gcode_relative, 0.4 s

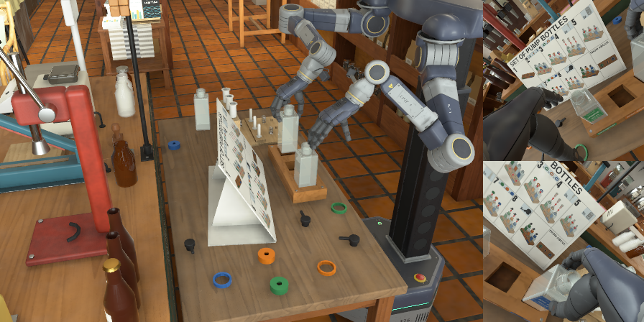R 468 17 170, 0 -1 -100, 100 0 0, 53, tips 15 12 124, 24 80 125, 6 80 125, -11 43 56, -22 42 51. L 411 252 197, 0 0 -100, -100 0 0, 96, tips 15 12 123, 21 -106 124, 4 -106 125, -13 -107 122, -28 -104 102. Base. Camera 905 1378 861, -17 -84 -52, -98 21 -2

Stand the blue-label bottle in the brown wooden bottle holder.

T1 G91 G1 X0.8 Y-1.5 Z-4.7 A0.0 B-0.4 C0.5 S38.4
